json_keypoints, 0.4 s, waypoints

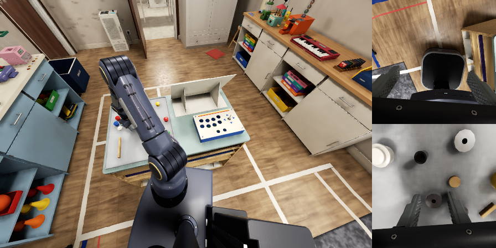R 389 -485 20, 0 0 -100, -41 -91 0, 42. L 425 131 376, 0 0 -100, 0 -100 0, 110. Base. Head -83 57. Camera -19 -71 755, 6 -55 -83, -99 -12 0
{"right": {"points": [389.1, -484.8, 139.6, 401.9, -457.0, 19.5, 376.2, -513.5, 19.7]}, "left": {"points": [425.6, 130.9, 496.3, 425.4, 66.0, 376.2, 425.4, 196.0, 376.3]}, "base": [0.0, 0.0, 0.000], "head": [-1.451, 0.986]}

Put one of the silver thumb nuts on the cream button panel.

{"right": {"points": [389.4, -486.2, 138.2, 393.5, -477.1, 18.2, 385.2, -495.3, 18.2]}, "left": {"points": [425.4, 131.0, 496.3, 425.3, 66.0, 376.3, 425.2, 196.0, 376.3]}, "base": [0.1, 0.0, 0.000], "head": [-1.449, 0.986]}
